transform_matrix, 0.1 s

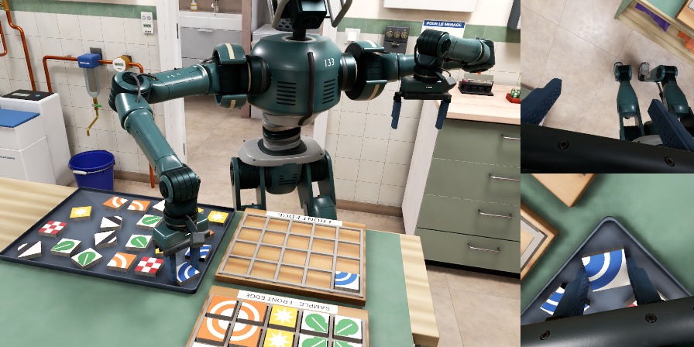R 498 -405 21, 0 -1 -100, 48 -88 1, 47. L 319 241 245, 0 1 -100, -22 -98 0, 110. Base. Camera 1247 -456 640, -85 25 -46, 26 96 3
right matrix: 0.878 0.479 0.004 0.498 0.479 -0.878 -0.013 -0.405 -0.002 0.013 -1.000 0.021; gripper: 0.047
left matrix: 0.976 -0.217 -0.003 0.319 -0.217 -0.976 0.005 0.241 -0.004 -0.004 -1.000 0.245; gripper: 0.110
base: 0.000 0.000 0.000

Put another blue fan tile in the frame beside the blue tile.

right matrix: 0.878 0.479 0.004 0.498 0.479 -0.878 -0.012 -0.404 -0.002 0.012 -1.000 0.027; gripper: 0.038
